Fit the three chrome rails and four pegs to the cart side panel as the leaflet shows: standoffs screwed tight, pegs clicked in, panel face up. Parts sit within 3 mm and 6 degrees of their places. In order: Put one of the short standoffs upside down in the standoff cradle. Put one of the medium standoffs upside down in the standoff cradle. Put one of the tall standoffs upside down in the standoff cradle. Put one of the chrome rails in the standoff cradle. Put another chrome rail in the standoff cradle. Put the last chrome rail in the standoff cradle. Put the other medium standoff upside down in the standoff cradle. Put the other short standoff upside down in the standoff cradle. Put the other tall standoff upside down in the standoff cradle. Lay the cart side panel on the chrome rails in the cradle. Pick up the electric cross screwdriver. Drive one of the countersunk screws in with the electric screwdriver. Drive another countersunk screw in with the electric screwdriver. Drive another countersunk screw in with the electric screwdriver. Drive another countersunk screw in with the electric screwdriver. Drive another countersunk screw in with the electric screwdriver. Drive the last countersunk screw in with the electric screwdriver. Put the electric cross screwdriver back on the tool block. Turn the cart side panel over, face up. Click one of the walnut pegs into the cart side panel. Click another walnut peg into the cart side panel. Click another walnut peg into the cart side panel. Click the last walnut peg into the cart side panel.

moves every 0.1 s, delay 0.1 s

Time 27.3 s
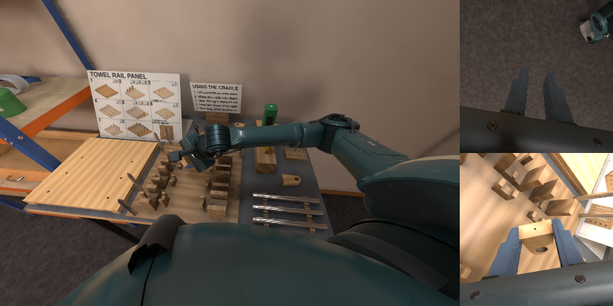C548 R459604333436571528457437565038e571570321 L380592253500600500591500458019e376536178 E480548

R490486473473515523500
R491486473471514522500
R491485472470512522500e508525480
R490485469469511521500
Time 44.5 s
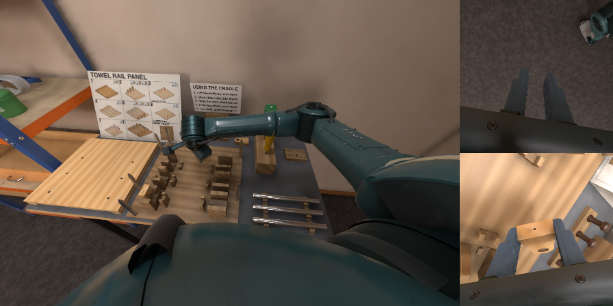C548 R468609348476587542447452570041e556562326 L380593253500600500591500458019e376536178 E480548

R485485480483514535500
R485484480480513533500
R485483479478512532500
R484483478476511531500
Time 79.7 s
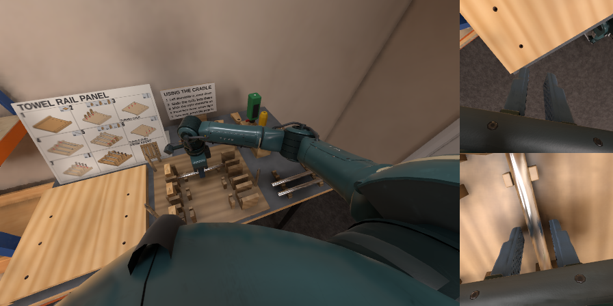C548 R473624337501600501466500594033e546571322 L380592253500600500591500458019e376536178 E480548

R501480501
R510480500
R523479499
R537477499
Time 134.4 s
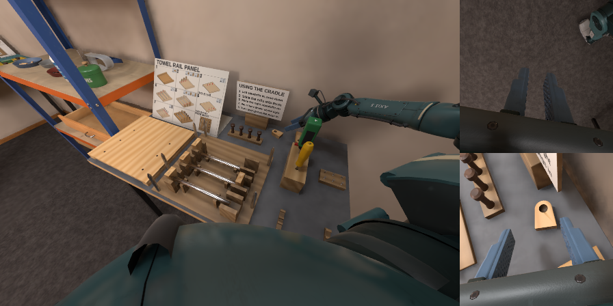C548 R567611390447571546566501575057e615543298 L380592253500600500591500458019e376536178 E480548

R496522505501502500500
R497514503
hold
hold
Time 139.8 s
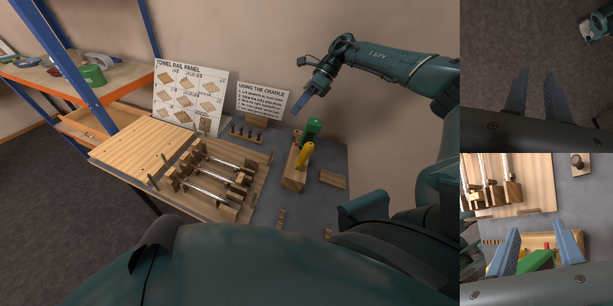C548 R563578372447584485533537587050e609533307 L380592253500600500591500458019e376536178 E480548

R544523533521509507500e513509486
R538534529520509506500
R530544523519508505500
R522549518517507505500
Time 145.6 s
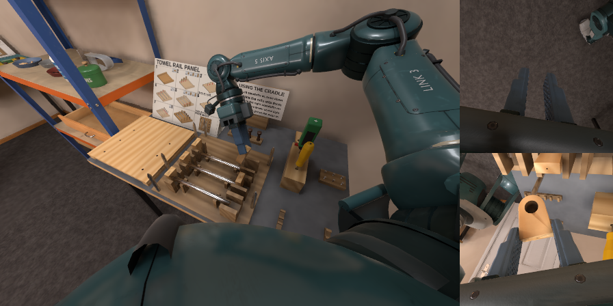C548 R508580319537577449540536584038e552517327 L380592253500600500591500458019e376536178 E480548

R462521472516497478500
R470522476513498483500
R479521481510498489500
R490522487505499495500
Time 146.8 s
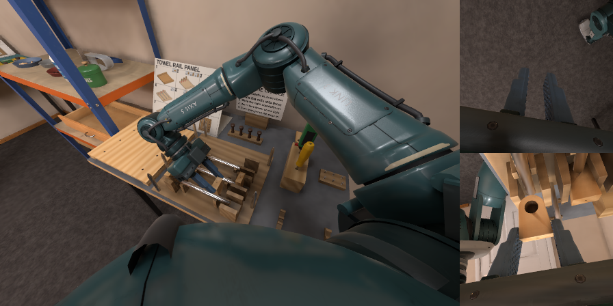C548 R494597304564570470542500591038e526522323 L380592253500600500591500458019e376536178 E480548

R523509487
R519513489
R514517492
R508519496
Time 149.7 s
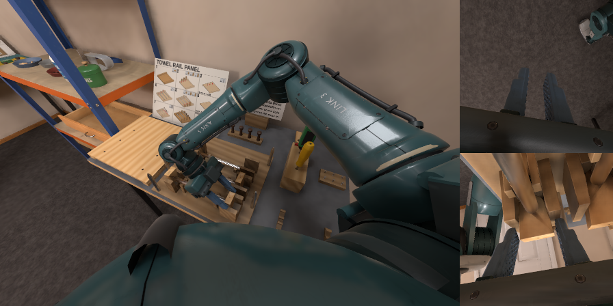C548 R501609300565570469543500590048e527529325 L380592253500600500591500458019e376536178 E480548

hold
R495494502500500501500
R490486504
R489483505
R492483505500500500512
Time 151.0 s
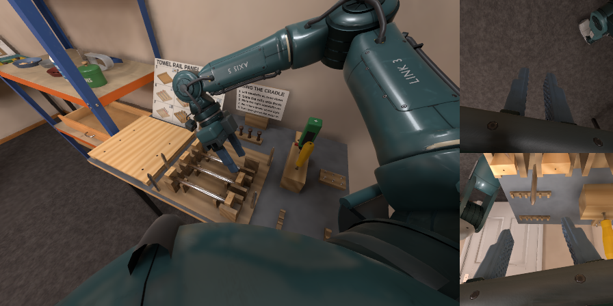C548 R510577316545583466527523593060e559511325 L380592253500600500591500458019e376536178 E480548

R535475536497488517500
R537482538498487517500
R539489541500486517500
R541494542502484516500
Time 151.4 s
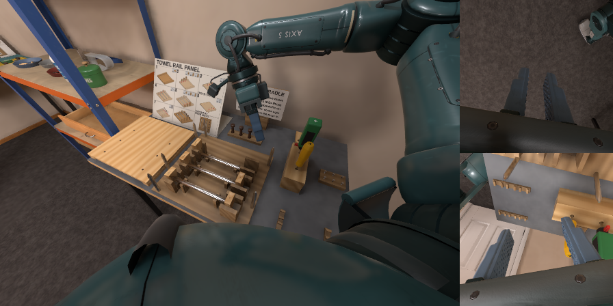C548 R525567332528591470503531595060e582513321 L380592253500600500591500458019e376536178 E480548

R541498543503483514500e536510485
R541501543505482513500e530510486
R541502543507482512500e527510486
R542502543507481510500e522509488
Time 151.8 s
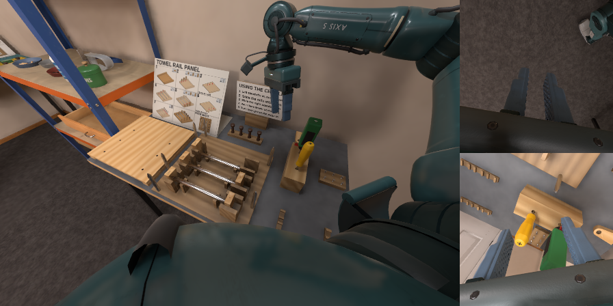C548 R543566350514597481473523594060e596518314 L380592253500600500591500458019e376536178 E480548

R542505544508480507500
R541510544509480506500
R540517542509480504500
R539524540510481502500
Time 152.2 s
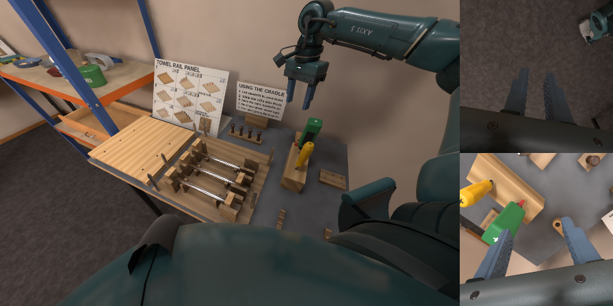C548 R561569369506600495446508584060e602523311 L380592253500600500591500458019e376536178 E480548

R535533536510481500500
R532540533509482498500
R528546529508482497500
R525550526508483496500
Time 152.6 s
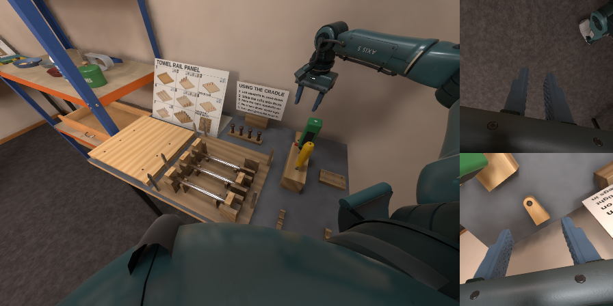C548 R576583383506599510426498567060e604529310 L380592253500600500591500458019e376536178 E480548

R522551523507485495500e497513504
R520551521506486494500
R515545517505488495500
R510537512503492497500
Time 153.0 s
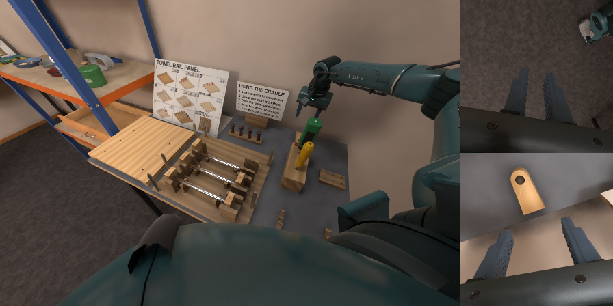C548 R586604393510597520413499549060e602535312 L380592253500600500591500458019e376536178 E480548

R505530508502495498500
R503526504
R501517502
hold
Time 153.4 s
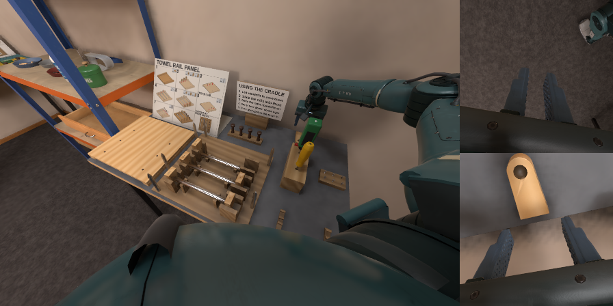C548 R589617396512597523410501544060e600540315 L380592253500600500591500458019e376536178 E480548

hold
hold
R501509499
R502518498500499501500
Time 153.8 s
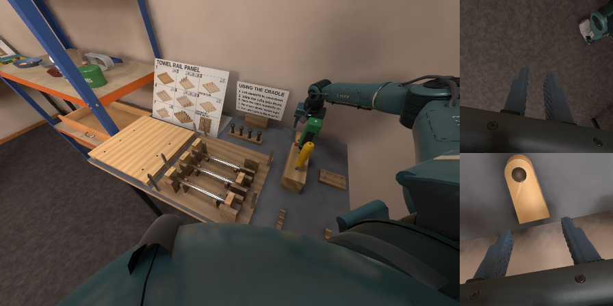C548 R588617396512597523410500544060e599540315 L380592253500600500591500458019e376536178 E480548

R502522498
R501519499500499500500
R500517499
R500515499
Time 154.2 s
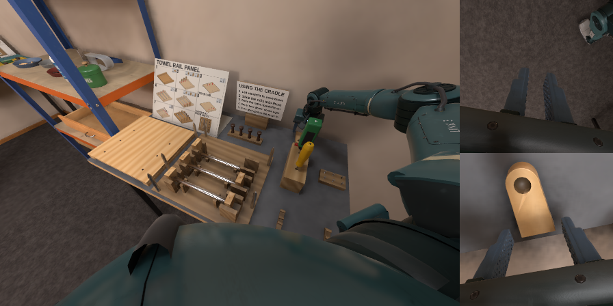C548 R589626395511597523410500543060e598544315 L380592253500600500591500458019e376536178 E480548

R500510500
hold
hold
R500499500500500500460
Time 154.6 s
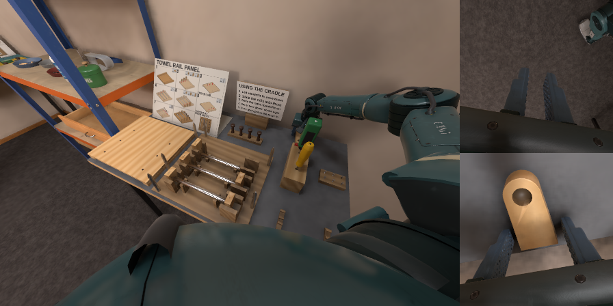C548 R589629395511597523410500543060e597545316 L380592253500600500591500458019e376536178 E480548

R500500500500500500460
R500500500500500500460
R500500500500500500460
R500500500500500500490
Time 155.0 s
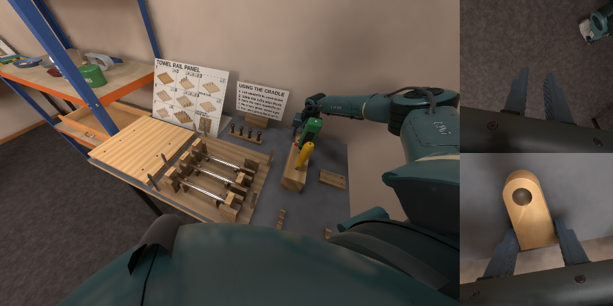C548 R589629395511597523410500543043e597545316 L380592253500600500591500458019e376536178 E480548

R500500500500500500490
R500500500500500500490
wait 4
R499487500
R498474499
R492468498500501500500
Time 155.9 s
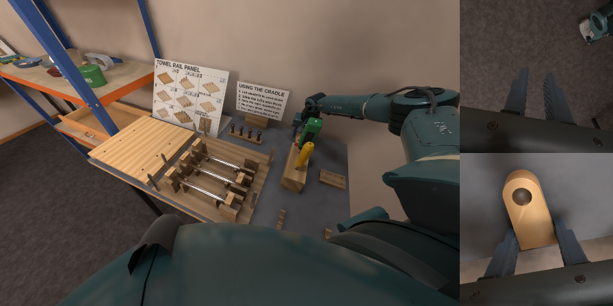C548 R589626395511597523410500543043e599543315 L380592253500600500591500458019e376536178 E480548

R483470496500504501500
R469473492499511501500e497484502 Le501500500
R456477489498517502500e489484508
R447481487498521502500
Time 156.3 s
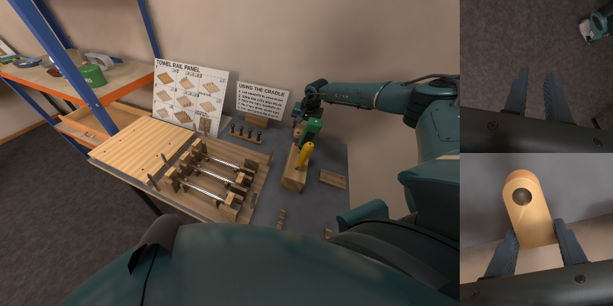C548 R579613393512597522415499552043e598536315 L380592253500600500591500458019e376536178 E480548

R445484485498525502500
R444488485498527502500
R444492485498529501500
R443497485498530500500
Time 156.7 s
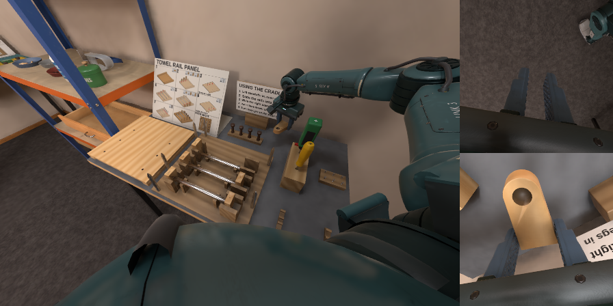C548 R556607387516598514439499579043e588533322 L380592253500600500591500458019e376536178 E480548

R443500485499530500500
R443505485500530500500
R444510485500530499500e452505514
R444515485500528498500e448507511
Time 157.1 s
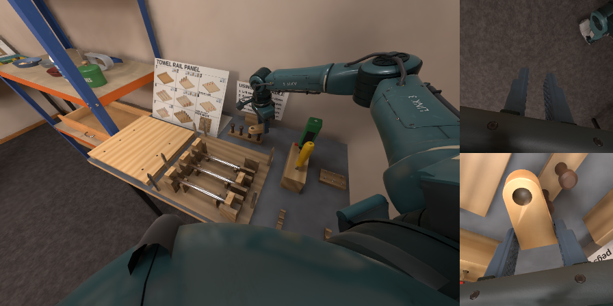C548 R531608380520598504479500598043e569534328 L380592253500600500591500458019e376536178 E480548

R445517485500526498500
R448519486501524498500
R452520487501520497500
R462521490501514498500
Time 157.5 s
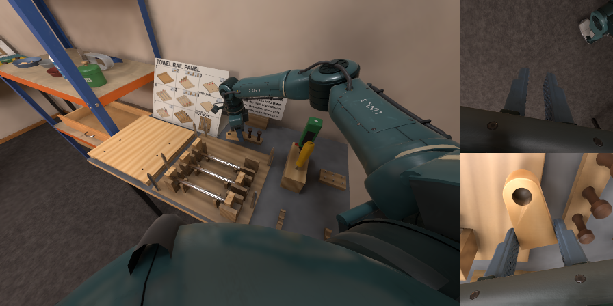C548 R508615374524597496516500599043e547541330 L380592253500600500591500458019e376536178 E480548

R474521493501509499500
R486522497
R493522499
R497514500
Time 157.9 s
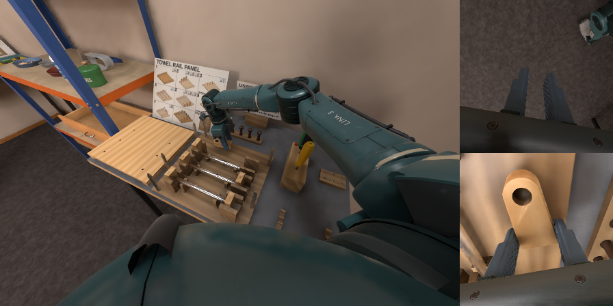C548 R499624371525597493527499596043e537548328 L380592253500600500591500458019e376536178 E480548

hold
hold
R500501500500500500517
hold
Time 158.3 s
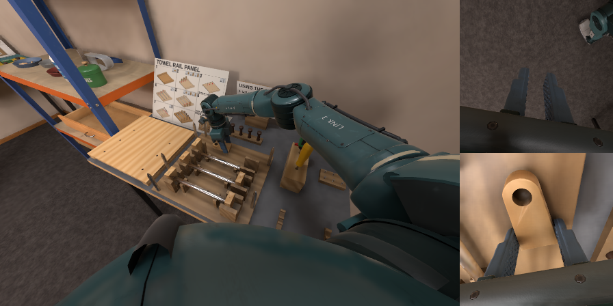C548 R498627371525597494527499596043e537548328 L380592253500600500591500458019e376536178 E480548

hold
hold
R501499500
R500493500
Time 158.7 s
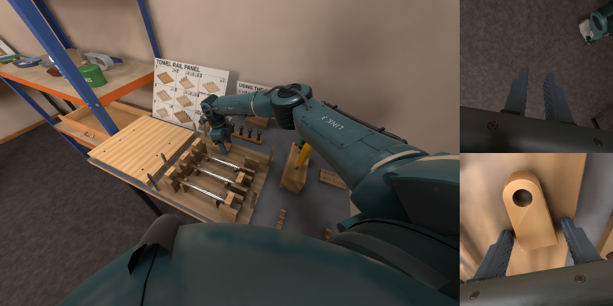C548 R498627371525597494527499596060e537548328 L380592253500600500591500458019e376536178 E480548

R499487501
R498484501
R500485501
R509481498501501502500
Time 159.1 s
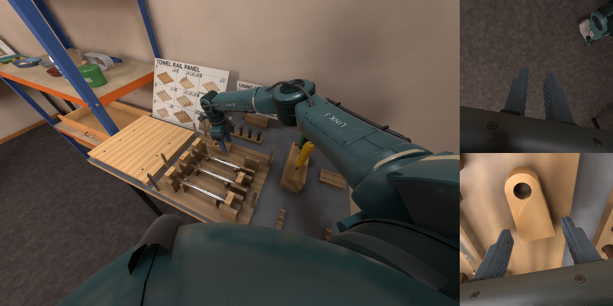C548 R498622372525597494527499596060e538545328 L380592253500600500591500458019e376536178 E480548

R519475496502501504500
R530467494503501507500
R535462492504502509500
R537459492505502511500
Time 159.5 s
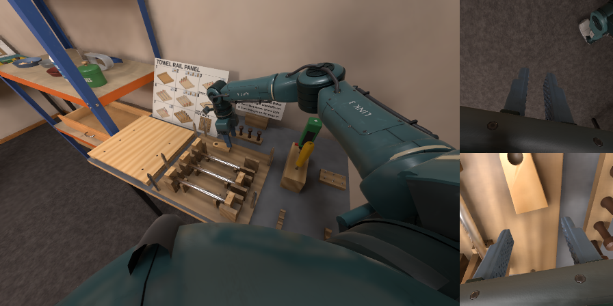C548 R507610370518598497528497596060e560534330 L380592253500600500591500458019e376536178 E480548

R537458492506502511500
R537458492506503512500
R537458492506503513500
R537458493506502513500e559490467
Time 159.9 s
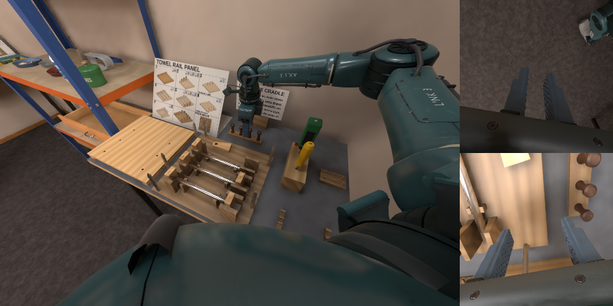C548 R522592366501600506533494594060e588527321 L380592253500600500591500458019e376536178 E480548

R538460493506502513500
R541463492506503514500
R544467491506503515500
R547472490506503515500
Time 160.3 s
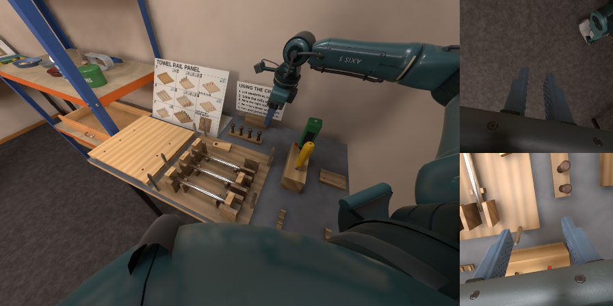C548 R540576363481597516537492592060e611528304 L380592253500600500591500458019e376536178 E480548

R548477489505502514500
R550483489505502514500
R552488489505502515500
R553492489505503515500
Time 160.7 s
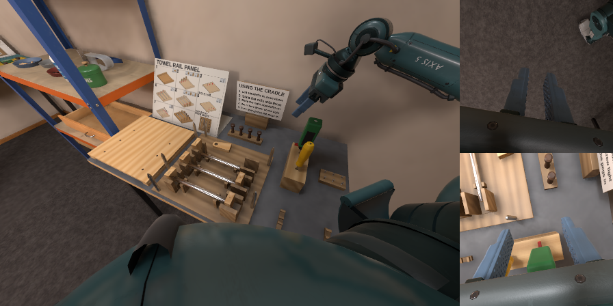C548 R560567358461588525542493590060e625537281 L380592253500600500591500458019e376536178 E480548

R554495489505503514500e513525453
R554497489505502513500
R554498488504501514500
R555498488504501513500
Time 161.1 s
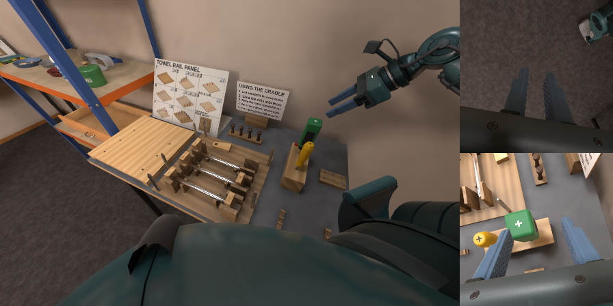C548 R584565353444576534546495588060e629547263 L380592253500600500591500458019e376536178 E480548

R555498488504501512500e500515479
R554498488503501511500e499513487
R552498489502501510500e499507493
R545498490502501507500e499504498
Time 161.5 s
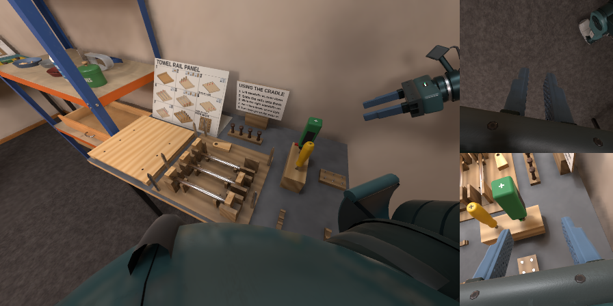C548 R607564348432563538548499588060e629552256 L380592253500600500591500458019e376536178 E480548

R534499492501501505500
R518500496
R505501500500500500500
hold
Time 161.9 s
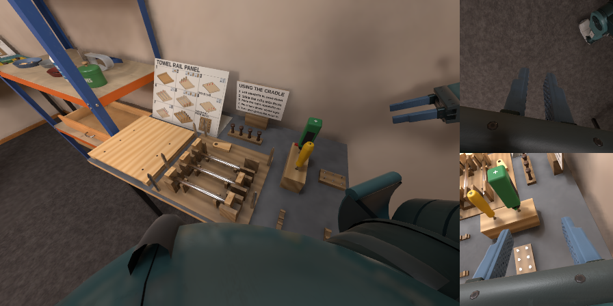C548 R619564345428557540549501587060e629552257 L380592253500600500591500458019e376536178 E480548

hold
R500500500
B501502501
B503506503
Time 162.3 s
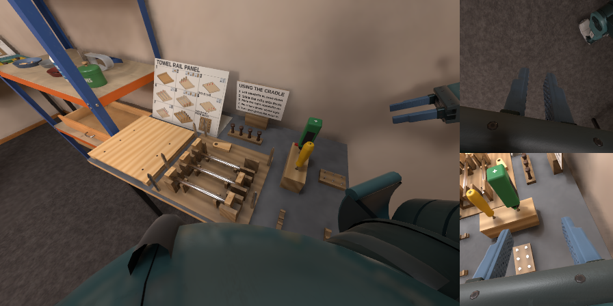C548 R619564345428557540549500587060e629552257 L380592253500600500591500458019e376536178 E480548

B506510505
R499499500 B508515507
B510519509
B512523511
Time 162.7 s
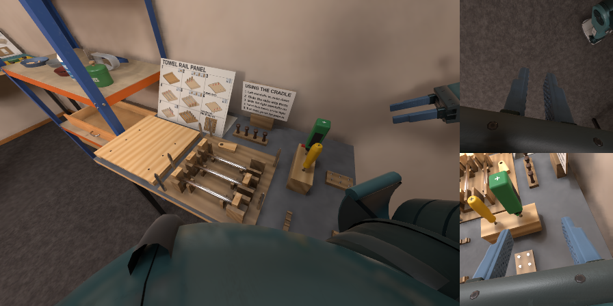C548 R619564345429557540549500587060e629552257 L380592253500600500591500458019e376536178 E480548

B513526513
B515529515
B517532516
B518534517
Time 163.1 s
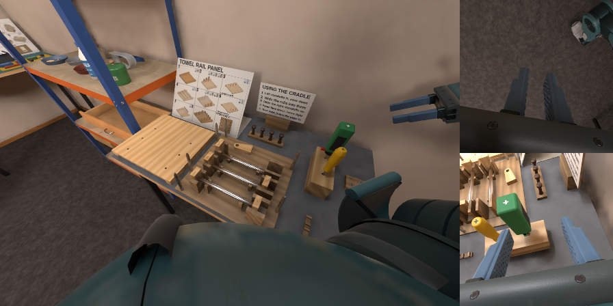C548 R619564345429557540549500587060e629552257 L380592253500600500591500458019e376536178 E480548

B518536518
B519538519
B520539519
B521539519
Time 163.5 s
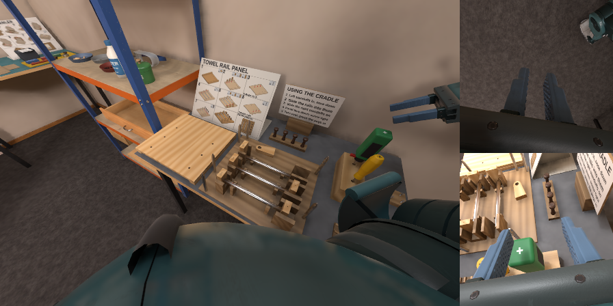C548 R619564345429557540549500587060e629552257 L380592253500600500591500458019e376536178 E480548

B520539519
B520539519
B519538519
B519537518
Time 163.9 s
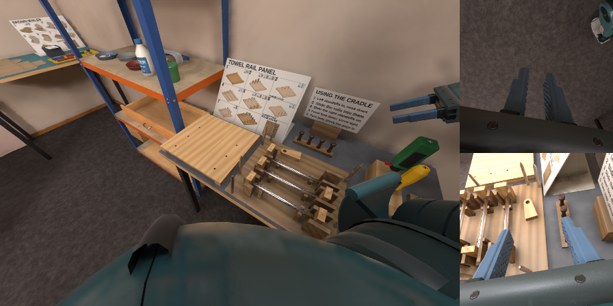C548 R619564345429558540549500587060e629552257 L380592253500600500591500458019e376536178 E480548

B518535517
B517532516
B515529515
B514526513
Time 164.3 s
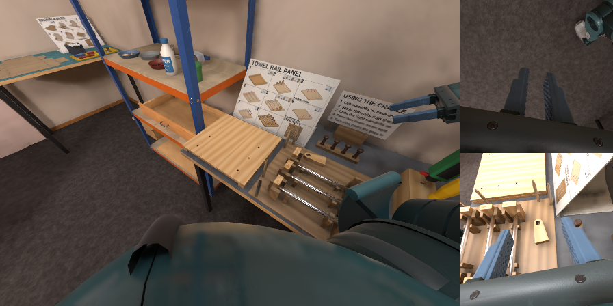C548 R619564345429558540549500587060e629552257 L380592253500600500591500458019e376536178 E480548

B512523511
B510519510
B508515508
B506511506
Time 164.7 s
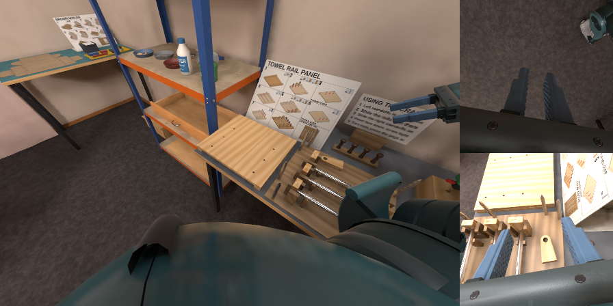C548 R619564345429558540549500587060e629552257 L380592253500600500591500458019e376536178 E480548

B504507503
hold
hold
hold
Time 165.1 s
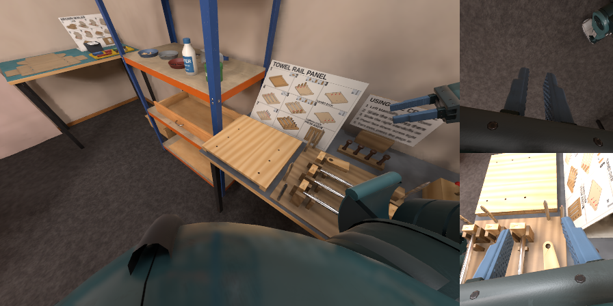C548 R619564345429558540549500587060e629552257 L380592253500600500591500458019e376536178 E480548

E490500
E465498
E432495
E400493
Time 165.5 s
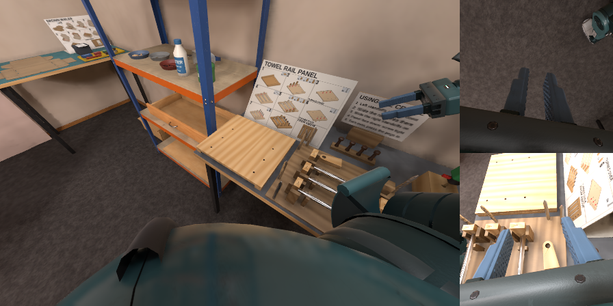C547 R604564358424558531539500592060e625552271 L378592239500600500595500469019e383536164 E473548

E382492
E380492
E398493
E430495
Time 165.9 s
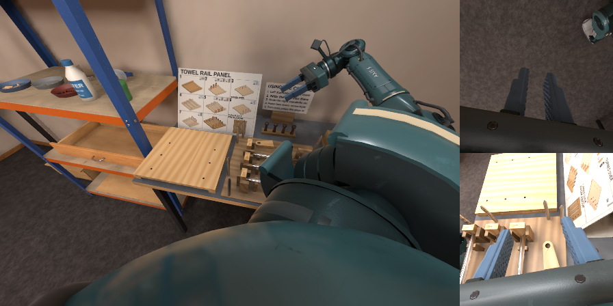C545 R531565391419558492491500600060e590553324 L387593179500600500599500517019e427537115 E445546

hold
hold
hold
hold
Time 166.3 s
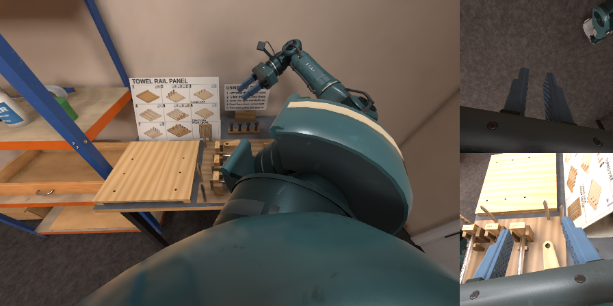C545 R510565393420558482478500598060e577553334 L395593165500600500595500530019e442537107 E438545

hold
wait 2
B506500500
B519498500
B536496500
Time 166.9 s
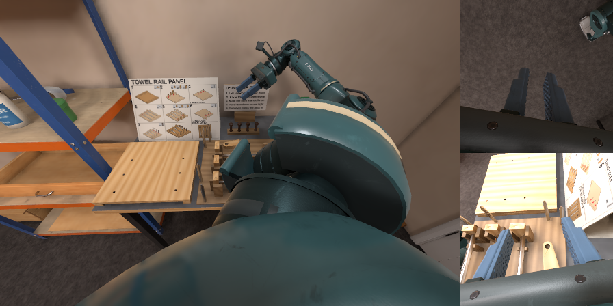C545 R510565393420557482478500597060e576554335 L394593165500600500595500530019e441537107 E438545

B548495500
B553495500
B550495500
B540495500
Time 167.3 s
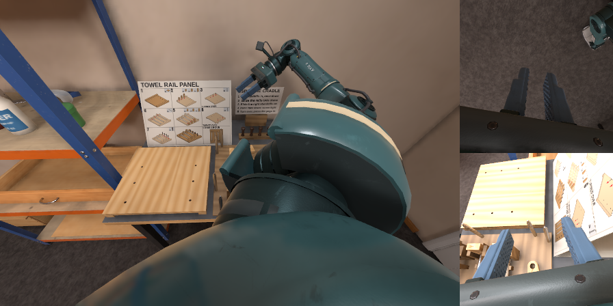C545 R510565393420558482478500597060e577553334 L395593164500600500595500530019e442537106 E438545

B524497500
hold
hold
hold
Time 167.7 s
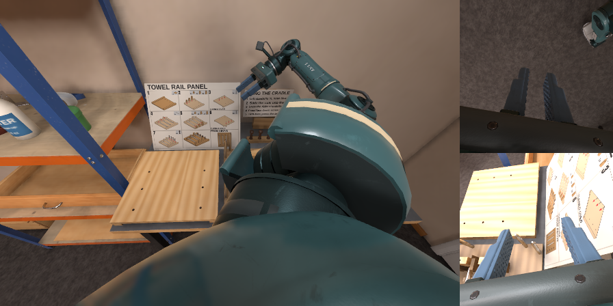C545 R510565393420558482478500597060e577553335 L395593165500600500595500530019e442537107 E438545

hold
hold
hold
R507514495500500500503
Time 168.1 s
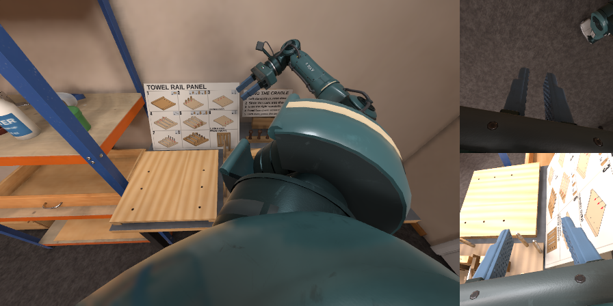C545 R510565393420558482478500597060e577553335 L395593164500600500595500530019e442537107 E438545

R515529490500500499500
R523542485500500498500
R526548483501500497500e515517475
R528552482501500497500e513519474
